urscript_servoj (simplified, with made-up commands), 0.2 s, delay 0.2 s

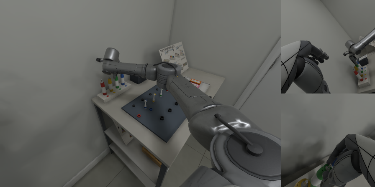R joints 76 43 -69 68 46 -76 89, 871 -292 138, 13 7 -99, 74 -67 5, 6, tips 17 35 122, 18 68 124, 7 48 73, -11 45 66. L joints 42 31 24 133 80 -93 4, 561 226 369, 42 -51 -75, -44 61 -66, 104, tips 9 10 133, 25 -112 135, 6 -113 135, -11 -113 131. Torso joints 679. Base. Head -32 37. Camera 130 -46 551, 67 -42 -61, -53 -85 0
right: servoj([1.3184, 0.7494, -1.1957, 1.1846, 0.8024, -1.3326, 1.5580])
right: rq_move(239)
right: set_thumb([0.017, 0.035, 0.122])
right: set_index([0.018, 0.068, 0.124])
right: set_middle([0.007, 0.048, 0.073])
right: set_ring([-0.011, 0.045, 0.066])
left: servoj([0.7355, 0.5428, 0.4120, 2.3224, 1.3885, -1.6280, 0.0686])
left: rq_move(0)
left: set_thumb([0.009, 0.010, 0.133])
left: set_index([0.025, -0.112, 0.135])
left: set_middle([0.006, -0.113, 0.135])
left: set_ring([-0.011, -0.113, 0.131])
set_torso([0.679])
set_base([0.000, 0.000, 0.0000])
set_head([-0.5602, 0.6470])

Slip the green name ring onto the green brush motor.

right: rq_move(229)
right: set_thumb([0.016, 0.031, 0.122])
right: set_index([0.018, 0.072, 0.124])
right: set_middle([0.007, 0.047, 0.074])
right: set_ring([-0.011, 0.044, 0.066])
set_base([0.000, 0.000, 0.0003])
set_head([-0.5591, 0.6469])
